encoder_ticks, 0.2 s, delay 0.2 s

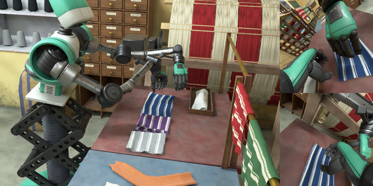R joints 63 0 -52 79 51 -76 -12, 519 152 874, 0 0 -100, 36 93 0, 40, tips 15 19 124, 21 74 125, 4 74 125, -12 75 122, -27 77 110. L joints 73 22 -32 45 81 -91 -75, 639 180 878, 0 -10 -99, -9 99 -10, 40, tips 15 -19 124, 21 -74 125, 4 -74 125, -12 -75 122, -28 -77 109. Torso joints 210. Base. Camera 478 -1451 1513, -3 92 -39, 100 4 3
2770,2050,1455,2941,2630,1188,1910,40,15,19,124,21,74,125,4,74,125,-12,75,122,-27,77,110,2877,2296,1684,2563,2967,1013,1195,40,15,-19,124,21,-74,125,4,-74,125,-12,-75,122,-28,-77,109,210,0,0,2048

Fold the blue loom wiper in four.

2843,1992,1353,2809,2740,1263,1829,40,15,20,124,21,74,125,4,74,125,-12,75,122,-27,77,110,2870,2301,1678,2518,2987,958,1069,40,15,-19,124,21,-74,125,4,-74,125,-12,-75,122,-28,-77,109,210,0,0,2048
